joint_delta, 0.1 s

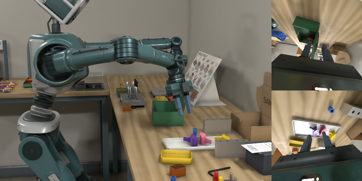R joints 105 35 -115 87 84 -80 115, 560 -246 975, 20 -28 -94, 88 47 5, 37. L joints 91 22 -84 19 124 -98 -95, 628 229 1036, -7 -63 -77, 100 -10 -1, 36. Torso joints 407. Base. Camera 207 -1697 1386, 10 97 -21, 99 -10 0

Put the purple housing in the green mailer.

R454490494372524478543500 L501499500497500499499500 B500500500
